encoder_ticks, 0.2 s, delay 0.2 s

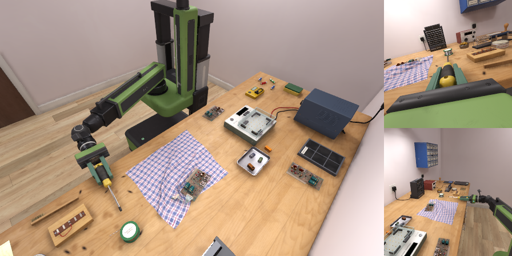R joints -21 60 82 -63 93, 620 458 21, 11 99 -12, 99 -11 0, 32. Torso joints 312. Camera 654 931 646, -51 -49 -70, -71 70 3
1812,60,2985,1327,3111,32,312

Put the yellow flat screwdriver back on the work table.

1812,60,2985,1328,3111,0,306
